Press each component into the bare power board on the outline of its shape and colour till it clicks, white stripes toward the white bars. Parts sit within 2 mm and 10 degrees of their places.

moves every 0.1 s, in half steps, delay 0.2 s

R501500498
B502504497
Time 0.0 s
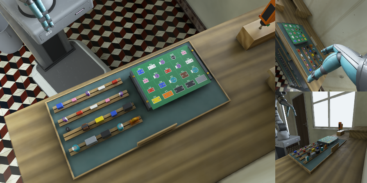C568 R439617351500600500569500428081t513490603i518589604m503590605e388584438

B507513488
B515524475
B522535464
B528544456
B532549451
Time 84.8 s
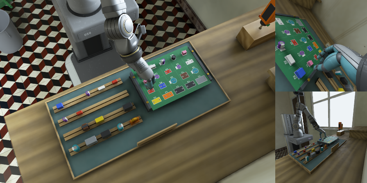C568 R506678334500600501560501420020t511520606i520552605m506553605e467585412

R428484485498594502500t501501499
R428482485496594501500
R427484487496594501500
R427488487498594502500
R427494487500594502500
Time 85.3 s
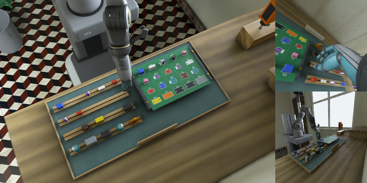C568 R491676332500600502501502400018t513524605i520554605m506555605e484591426

R425498487500594500500
R425500489500594502500
R425502489500594502500
R425504489500594502500
R425508489500590500500
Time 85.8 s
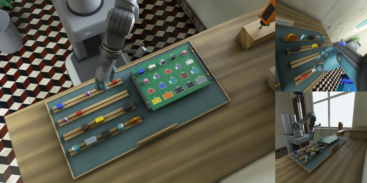C568 R476674329501600501438501422018t513524604i520554605m506555605e505612427

R433510490500570500500e511550429
R445514491500546500500
R460516494
R476516495
R488514498500502500500
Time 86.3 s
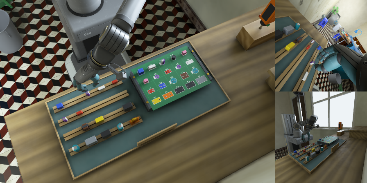C568 R461676327501600500405501468018t513524604i520554605m506555605e509625413

R496510499
hold
hold
R500502498
hold
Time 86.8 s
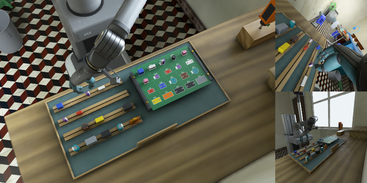C568 R459678327500600500404501472018t513524604i520554605m506555605e509626411

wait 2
R498512500
R498524500
R498538500
R498544500
R498542500
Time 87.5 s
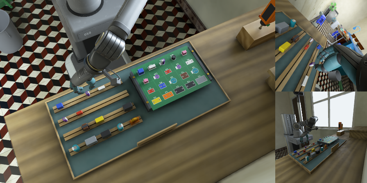C568 R459680327500600500404501471018t513524604i520554605m506555605e509627410

R498532500t500503500i500499500m500498500
R498520500t500505500i500497500m500496500
R498512500m500496500
Rt500504500i500496500m500496500
Rt500504500i500496500m500496500
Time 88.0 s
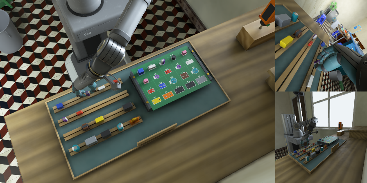C568 R459688327500600500404501472015t513526604i520553605m506553605e510629410

Rt500504500m500496500
Rt500499500i500496500m500499500
Rt500502499i499500500
Rt500508497i499498499m499497498
R500494500t501514495i499497498m499495497
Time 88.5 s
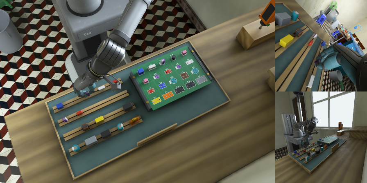C568 R458688327500600500404501472007t513529605i520549605m506549606e510629409

R502484500500498500500t501514495i499495498m500494497
R514472503500488500500t501512496i499494498
R529464506500472500500
R543464511500448500500m499494497
R551470512500424500500e485436572
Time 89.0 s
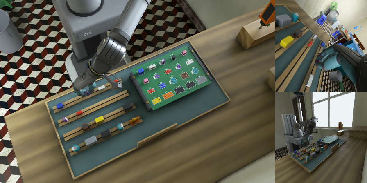C568 R459686327500600500405500470004t513532604i520549605m506548605e510628411

R554478515500408500500e469418573
R556482514500402500500
R558486514500400500500
R558488514500400500500
R558490516500400500500
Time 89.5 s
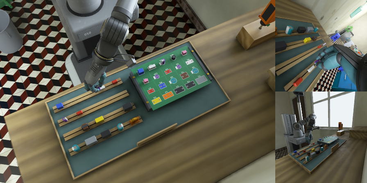C568 R470680330500600500433501426004t513532604i520549605m505548605e506614424

R558492516500400500500
R558492516500400500500
R558494514500400498500
R556494514500404498500
R555492511500408498500e391474447
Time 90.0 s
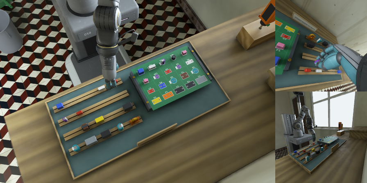C568 R482678333500600501498501400004t513532604i520549605m505548605e479588425

R555486511498408498500
R559486512498404498500t499511496m500494498
R563490513499400496500
R563494513499398496500
R563498513501398496500
